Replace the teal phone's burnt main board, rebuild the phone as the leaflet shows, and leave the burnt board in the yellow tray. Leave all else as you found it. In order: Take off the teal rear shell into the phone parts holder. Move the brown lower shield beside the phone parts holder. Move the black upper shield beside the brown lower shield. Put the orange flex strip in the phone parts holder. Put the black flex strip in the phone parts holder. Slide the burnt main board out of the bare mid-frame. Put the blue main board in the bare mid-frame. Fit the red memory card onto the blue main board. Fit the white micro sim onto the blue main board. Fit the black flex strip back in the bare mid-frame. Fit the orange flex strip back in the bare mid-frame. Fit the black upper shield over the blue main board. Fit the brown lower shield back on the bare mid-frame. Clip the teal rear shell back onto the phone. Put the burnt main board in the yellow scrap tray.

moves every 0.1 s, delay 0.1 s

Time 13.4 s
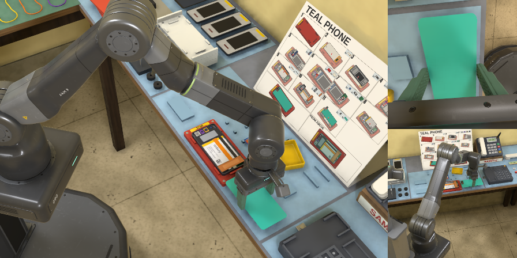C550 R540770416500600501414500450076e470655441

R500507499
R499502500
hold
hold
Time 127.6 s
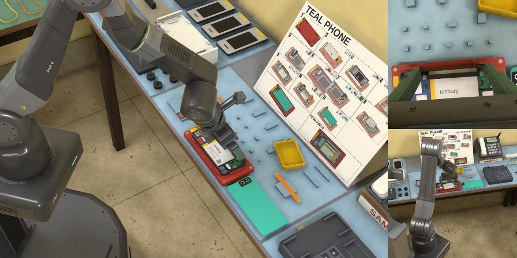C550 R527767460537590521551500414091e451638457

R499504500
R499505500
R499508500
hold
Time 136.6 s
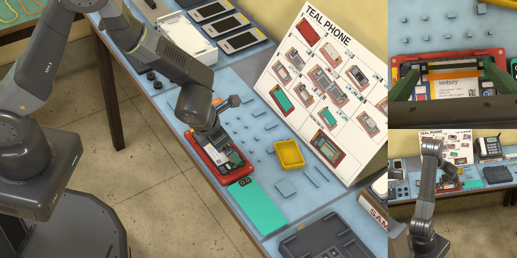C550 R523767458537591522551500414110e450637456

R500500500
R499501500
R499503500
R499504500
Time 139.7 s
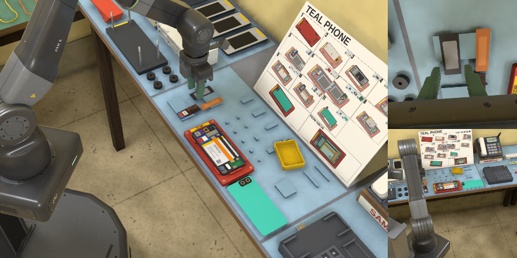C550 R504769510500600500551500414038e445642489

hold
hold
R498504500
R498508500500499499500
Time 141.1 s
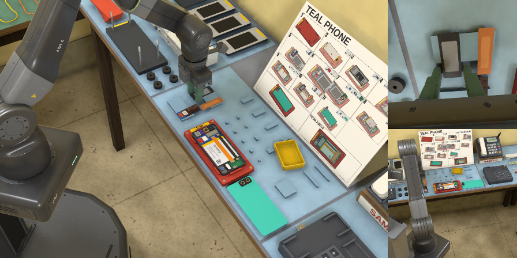C550 R503773510500600500551500414035e446643490

hold
R500500499500500500497
R500500499
R499499499501500500497
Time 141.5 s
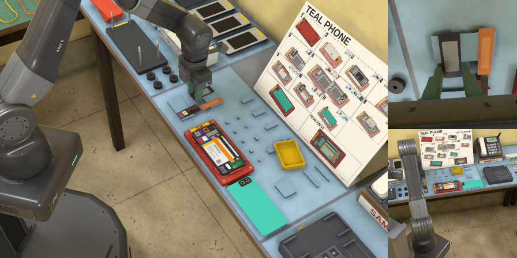C550 R503773510500600500552499414030e446643491

hold
R499499500500500500500
hold
hold
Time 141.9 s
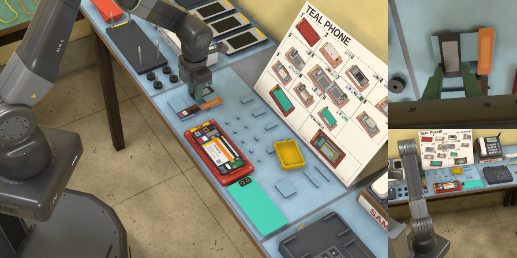C550 R503773510500600500552500414029e446643490

hold
R499495499
R500491498
R500487490
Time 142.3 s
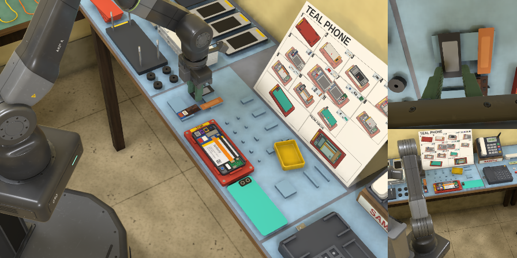C550 R503771510500600500552500414029e445642490

R501484481
R502483469
R503486458
R504491453
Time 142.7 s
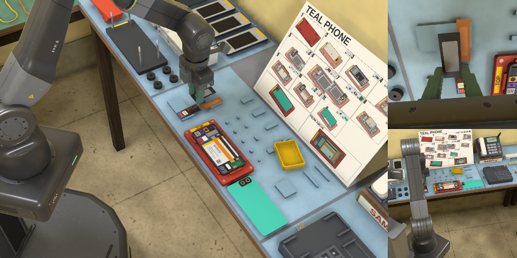C550 R504765497500600500552500414029e443638481

R504496452
R504498455
R503500458
R502503462499501500500
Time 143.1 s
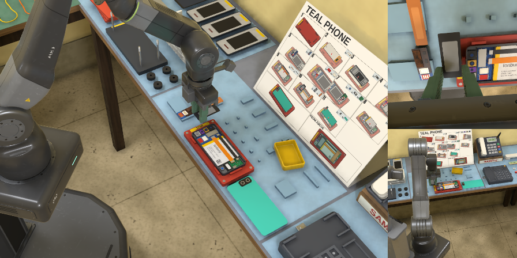C550 R506764477500600500552500414029e445636472

R502505466
R502505474
R501503482
R500501491
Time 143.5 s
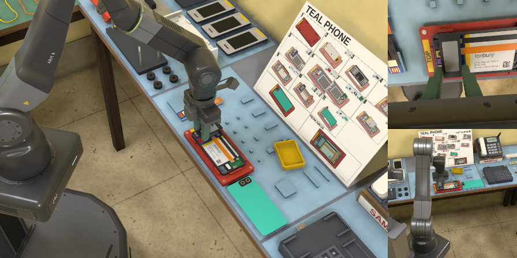C550 R507766466500600500551500414029e448637467

R499500497
hold
hold
R498504500
R498509500500500499506
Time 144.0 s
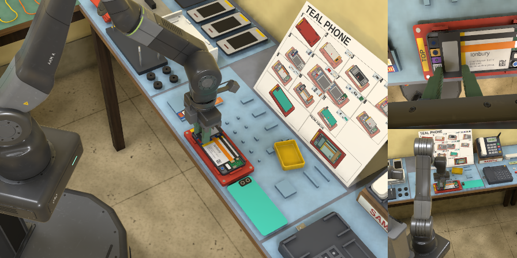C550 R507766465500600500551500414029e448637466

R498507500
hold
hold
hold
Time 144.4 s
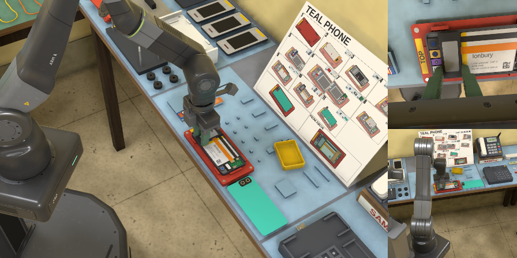C550 R507769465501600500551499414029e449638467

hold
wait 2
R499496499
R500494500501500500489
R504495503
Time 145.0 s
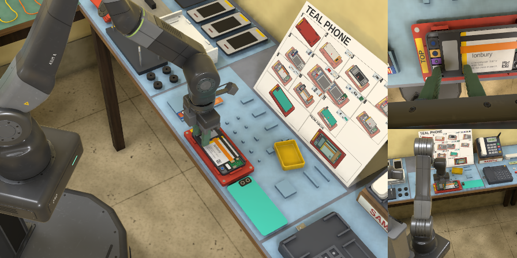C550 R507768465501600500551500414035e448637467

R509497506500500500478
R511499507
R510500506
R506501503
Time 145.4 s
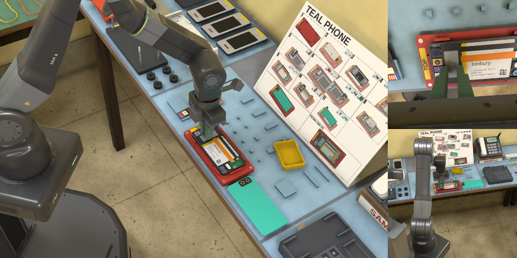C550 R511767468500600500551500414013e450638468

R502501501
R499502500
R498504500
R498505499
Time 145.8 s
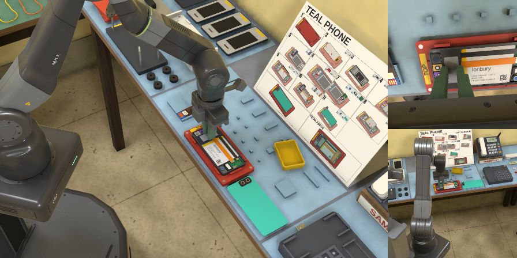C550 R512769468500600500551500414013e452640468

R499505499
R498507499
R498508499
R498508499
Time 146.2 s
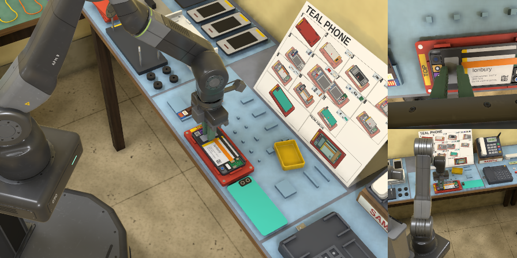C550 R512769468501600500551500414013e452640468

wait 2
R498500501
R498492505500500501504
R497486518
R496484531500500500510
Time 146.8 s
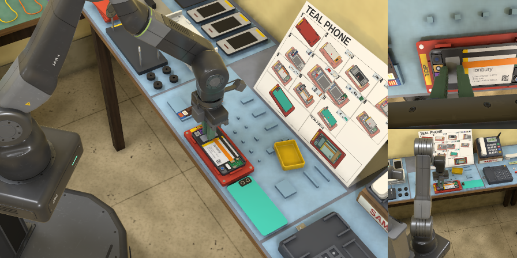C550 R512767470500600500551500414013e450639470

R495490541
R496496545500500500504
R496504542
R496510536
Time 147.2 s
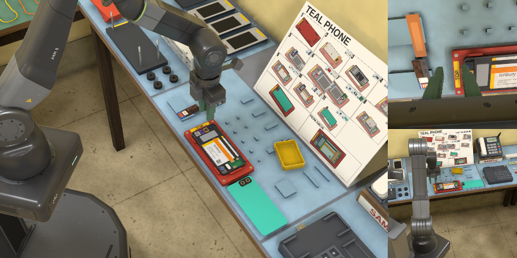C550 R511764488500600499551499414028e447639479

R497511527
R498510517
R498506508
hold
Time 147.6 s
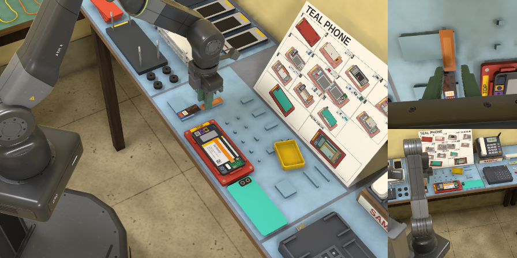C550 R510769498500600499551500414028e449642483

hold
hold
R500503499
R500507499
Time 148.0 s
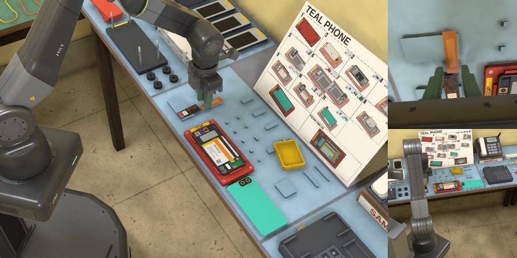C550 R510770499500600500551500414028e449643484

R500509500
R500507500
hold
R499500499
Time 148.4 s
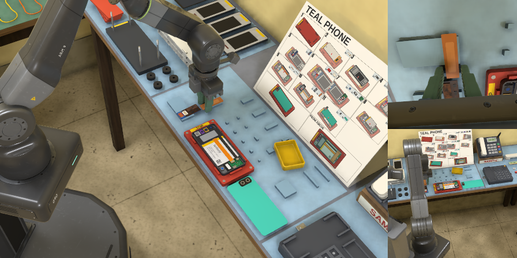C550 R510773499500600500551500414028e451644485

R498499499500500499497
hold
R499499500
R500499500500500500497
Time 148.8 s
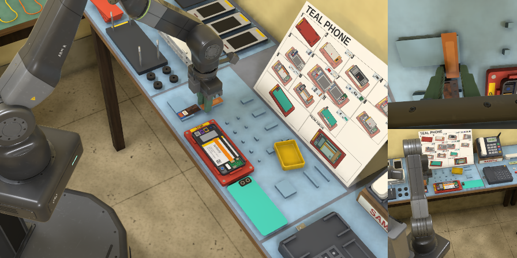C550 R510773499501600500551499414025e451644485

hold
R499500499501500500497
hold
R499499499500500500500
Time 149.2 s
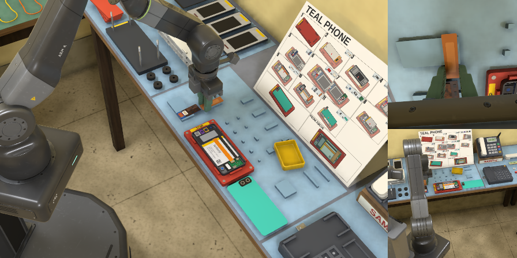C550 R510773499501600501551500414021e451644485

hold
hold
R499495499
R499490498
R501486490
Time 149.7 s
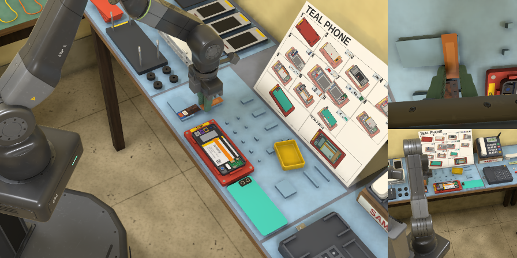C550 R510772499500600500551500414021e450644485

R503484479
R505484466
R507486457
R509490452
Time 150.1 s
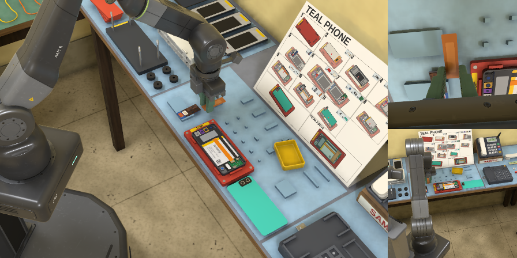C550 R512766491501600500551500414021e449640479

R509493451
R509496450
R508498450
R508501453
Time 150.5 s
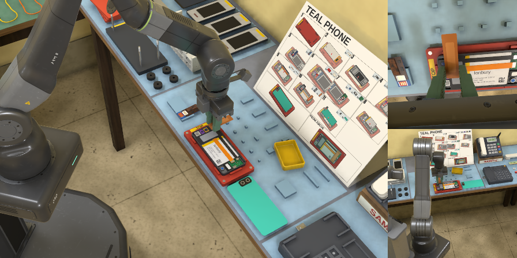C550 R516763467500600501551500414021e451639465

R508502457
R507504460
R506505464
R504505473
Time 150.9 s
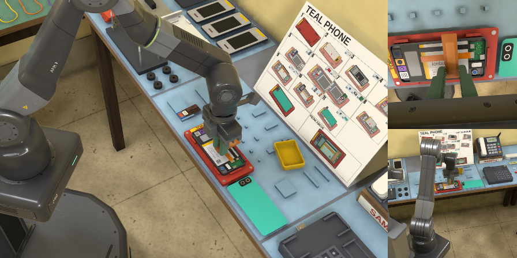C550 R520764450500600501551500414021e454640459

R502504482
R501501491
R500500497
hold
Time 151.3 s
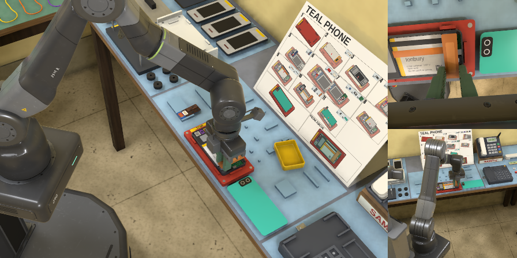C550 R521766442500600500551500414021e457642454

hold
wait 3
R499499501
hold
hold
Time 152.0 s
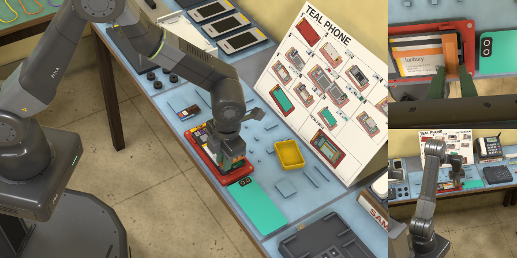C550 R521766442500600500551500414021e457642455

hold
R499505500
R499509500500500500506
R500507500
hold
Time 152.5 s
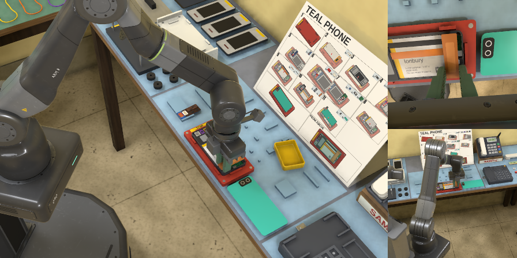C550 R521769442500600500551500414021e458643455

hold
hold
hold
R499496500
R500494500500500500487
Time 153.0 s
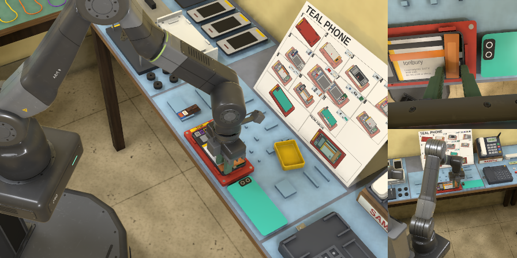C550 R521769442500600500551500414027e458643455

R504494502
R508497505500500500474
R510499507
R509500506
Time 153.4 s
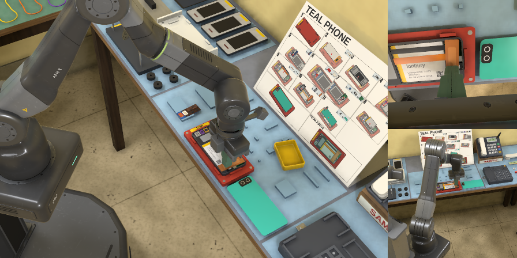C550 R525767444500600500551500414000e459644456

R506500503
R501502501
R499503500
R499504500
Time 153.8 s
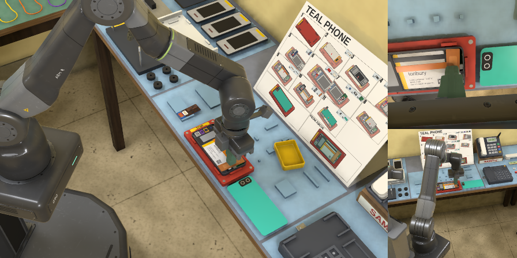C550 R526768445500600500551500414000e460645456

R499505500
R499505499
R498507499
R498508499
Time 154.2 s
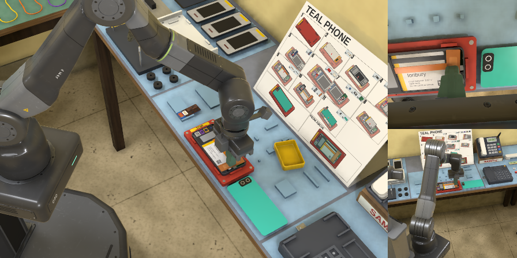C550 R526769445500600500551500414000e461645456

hold
R498508500
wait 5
R498503500
R499497500500500500515
R501494501
R503493502500500500529
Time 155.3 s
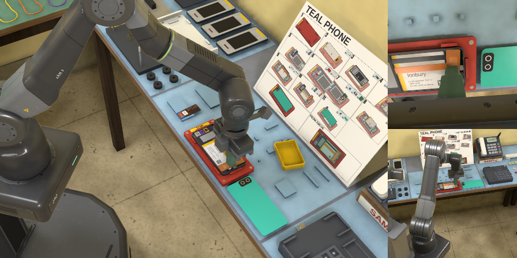C550 R526768445501600500551500414000e460645456

R504494503
R504495503500500500540
R504496503
R504497502
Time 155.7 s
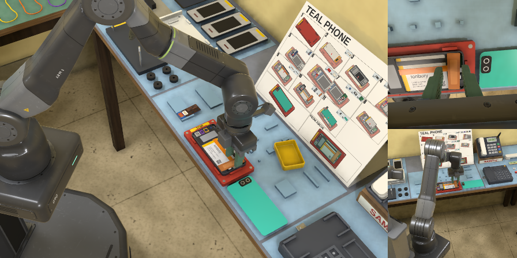C550 R528766446500600500551500414040e460645457

hold
hold
hold
R493500496500504500460
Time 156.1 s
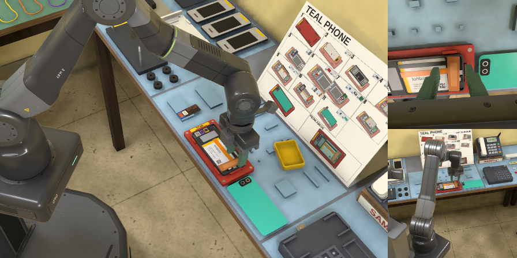C550 R530766447500600500551500414040e461645457

R488502492500507500500
R491503494
R496504498
R499503500
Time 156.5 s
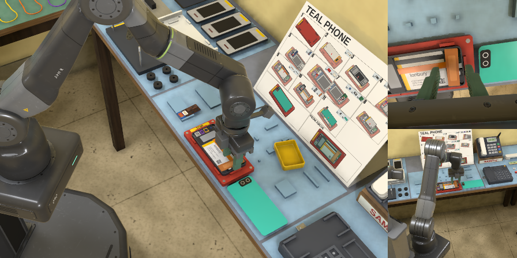C550 R526767445500600500545500411040e460644456

R500503500
R500504499
R499505499
R499503500500498500500
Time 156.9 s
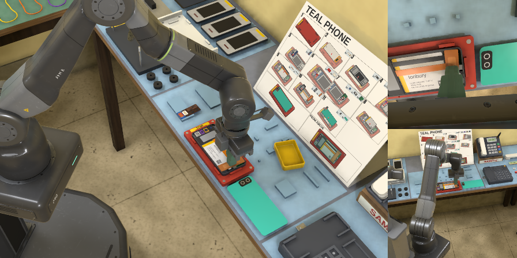C550 R527769445500600500546500411000e461645456

R499502500500496500500
R499502500500495500500
R498502500500496500500
hold
